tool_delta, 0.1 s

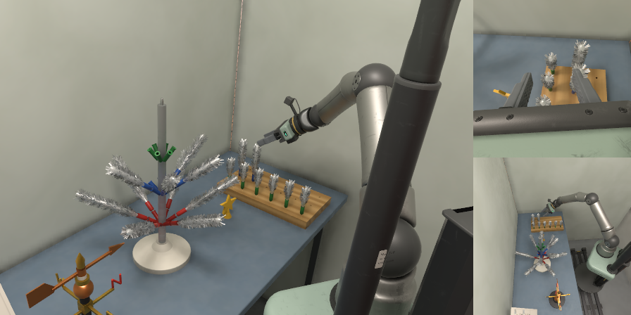R 145 575 1306, -74 59 32, 41 1 91, 58. Base. Camera 787, 4 45 89, 100 -8 0

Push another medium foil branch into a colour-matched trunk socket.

R472528527504510496500
